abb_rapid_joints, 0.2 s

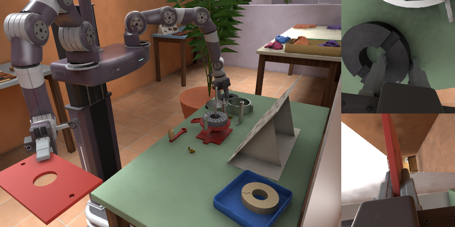R joints 77 32 75 72 -39 -90 90, 297 -584 268, 79 -61 1, 0 -1 -100, 12. L joints 39 83 -2 83 -24 4 -58, 429 492 24, 15 16 -98, -66 -72 -22, 38. Torso joints 840. Base. Camera 803 -874 622, -43 79 -44, 89 46 -4
T_ROB_R: MoveAbsJ [77.1,32.4,74.6,72.4,-39.2,-90.1,89.8], vmax, fine, tool0;
T_ROB_R: g_MoveTo 12.3;
T_ROB_L: MoveAbsJ [38.7,83.2,-2.2,82.7,-23.7,4.2,-57.7], vmax, fine, tool0;
T_ROB_L: g_MoveTo 38.2;
Set_torso [839.9];
Set_base [0.0,0.0,0.0];

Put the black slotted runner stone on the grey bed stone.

T_ROB_R: MoveAbsJ [77.1,32.9,74.7,71.9,-39.2,-91.1,89.8], vmax, fine, tool0;
T_ROB_R: g_MoveTo 0.3;
T_ROB_L: MoveAbsJ [38.7,82.9,-1.8,82.7,-24.5,4.2,-56.7], vmax, fine, tool0;
T_ROB_L: g_MoveTo 35.2;
